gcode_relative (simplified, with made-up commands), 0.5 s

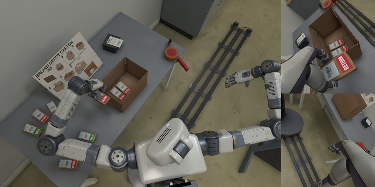R 380 -546 234, -4 -17 -98, 23 96 -18, 96, tips 15 -12 123, 21 106 124, 4 107 125, -12 107 122, -28 104 102. L 446 303 269, -14 14 -98, -73 65 20, 54, tips 15 -11 124, 24 -79 125, 6 -79 125, -10 -43 56, -22 -41 51. Base. Camera 8 160 1227, 39 -10 -92, -17 -98 3

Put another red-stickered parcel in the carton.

T2 G91 G1 X81.7 Y-87.9 Z-15.0 A1.6 B2.5 C-4.3 S38.5
